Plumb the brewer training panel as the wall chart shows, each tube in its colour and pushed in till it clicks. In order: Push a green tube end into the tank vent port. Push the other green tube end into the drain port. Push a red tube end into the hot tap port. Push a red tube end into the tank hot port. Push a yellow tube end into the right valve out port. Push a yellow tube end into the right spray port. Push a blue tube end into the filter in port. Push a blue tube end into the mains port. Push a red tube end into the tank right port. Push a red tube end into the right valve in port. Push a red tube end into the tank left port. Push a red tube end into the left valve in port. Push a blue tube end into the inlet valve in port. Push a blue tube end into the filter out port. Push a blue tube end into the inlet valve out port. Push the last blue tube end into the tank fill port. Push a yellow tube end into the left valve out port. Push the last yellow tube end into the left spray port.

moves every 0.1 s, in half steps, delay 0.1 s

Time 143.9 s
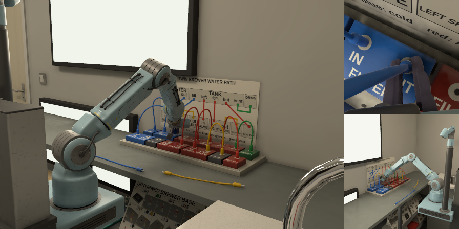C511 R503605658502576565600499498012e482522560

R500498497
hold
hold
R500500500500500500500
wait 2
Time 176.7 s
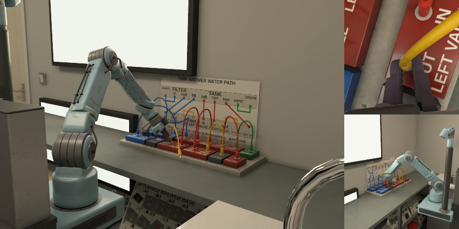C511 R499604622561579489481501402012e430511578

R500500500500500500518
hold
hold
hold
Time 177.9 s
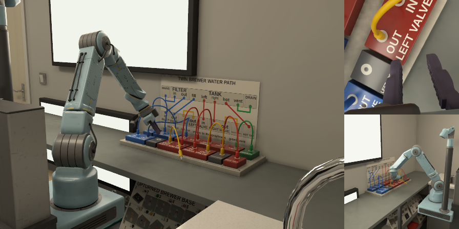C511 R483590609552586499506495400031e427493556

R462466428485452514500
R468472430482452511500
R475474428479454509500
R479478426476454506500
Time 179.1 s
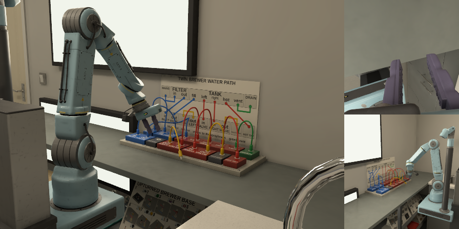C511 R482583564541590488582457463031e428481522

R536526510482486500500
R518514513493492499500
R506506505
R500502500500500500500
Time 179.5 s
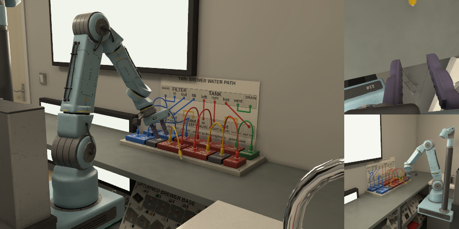C511 R487587566542589484585455473031e431483529

hold
hold
R508508499
R518524497
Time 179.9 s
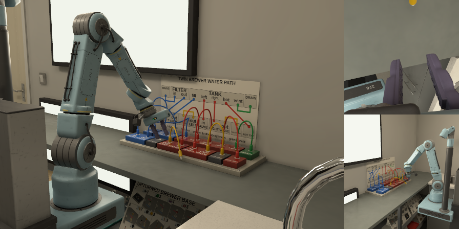C511 R488588566542589484585455473031e431483530

R531536498498498499500
R540540500498496499500
R544540504498496499500
R545542509498496499500
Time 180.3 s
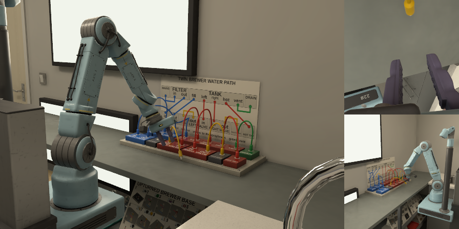C511 R496596566543589484585454475031e437487539

R538542517
R533542526
R529538528
R523530525
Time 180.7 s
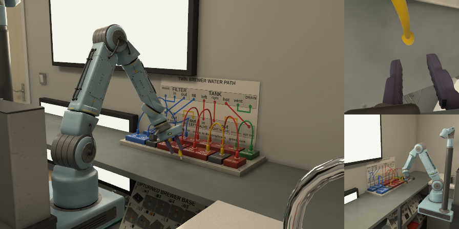C511 R504605571543589484585454476031e444493550

R516520519
R509512513500500500470
R503506508
hold
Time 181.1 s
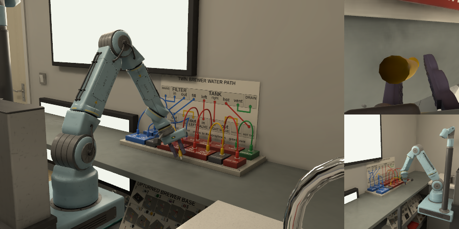C511 R506608574543589483585454476016e446496554

hold
hold
hold
hold
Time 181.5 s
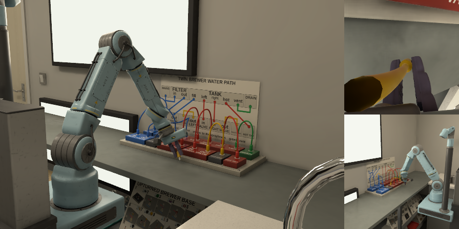C511 R506608574543589484585454476012e446496555

R500486503
R499468507504502498500
R492448522515506497500
R484432539528512495500
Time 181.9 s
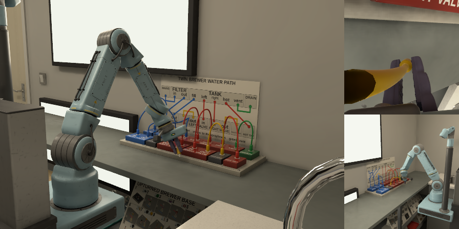C511 R506602576544589487584454472012e444493550

R479430555536518494500
R475438566542522494500
R474450570542524497500
R474458573544526501500
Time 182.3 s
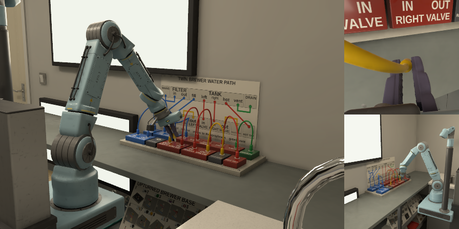C511 R500588590547588506576463447012e437488542

R472468579543528505500
R471478583540530508500
R466490585539530510500
R465498589538528511500
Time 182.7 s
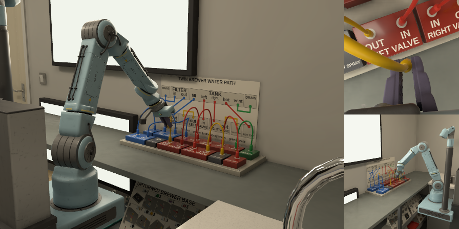C511 R494583608546586523562487423012e433488544

R467512588527524505500
R468526586517522496500
R466540582509516492500e454544584
R470550572505508494500e469546576
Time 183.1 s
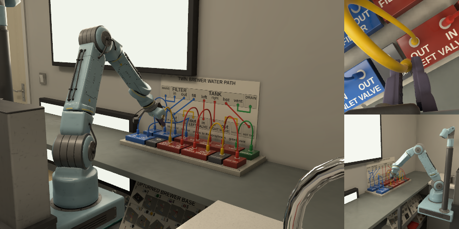C511 R486588627551582528549499413012e426495559

R482550548e484540558
R491542526e489530541
R495528512
hold
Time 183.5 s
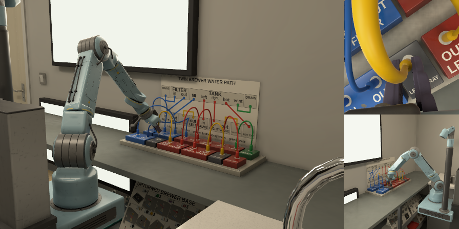C511 R484597634552581528548500412012e423502569

R500502500
hold
hold
R501508498500500503500
R503516497499500504500
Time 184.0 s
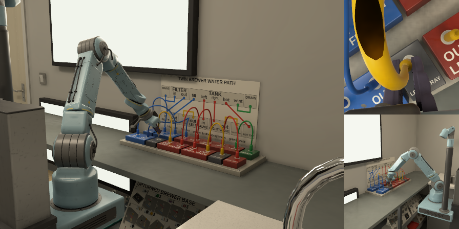C511 R484598634551581528548500412012e423502569

R503516497
R501514498
R500514500
R500516500
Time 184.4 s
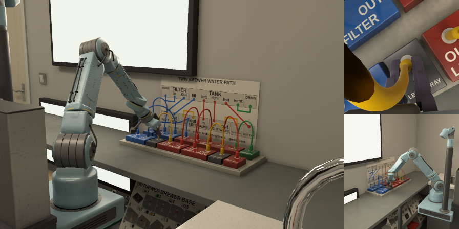C511 R484601633550582528548500412012e424504571

R500518500
R500524500
R500532500
R500534500
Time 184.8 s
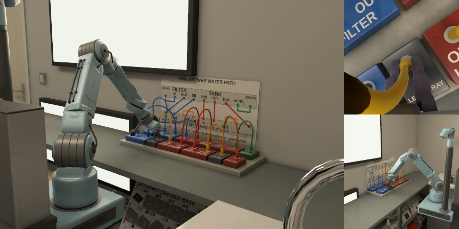C511 R484603633551581529548501412012e422505573

R500544500
R500548500
R500544500
R500538500
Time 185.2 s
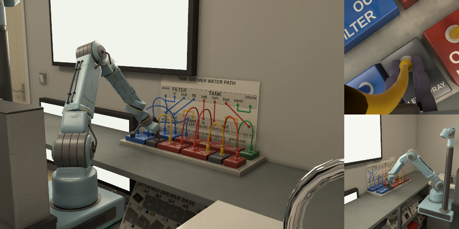C511 R484604633552580529548500412012e420507575

R500528500
R500514500
R500506500
R500498500
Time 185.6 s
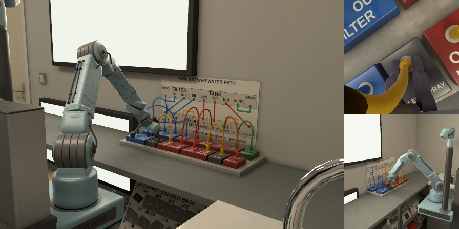C511 R484604633551581528548500412012e421506574

R500496500
hold
hold
R500500500500500500500
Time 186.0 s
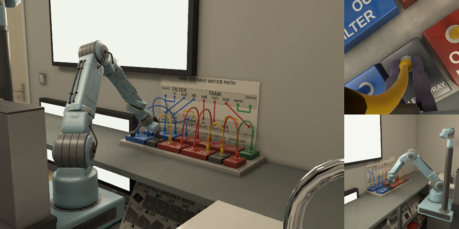C511 R484604633551582528548500412012e422506573

hold
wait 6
R500500500500500500518
hold
hold
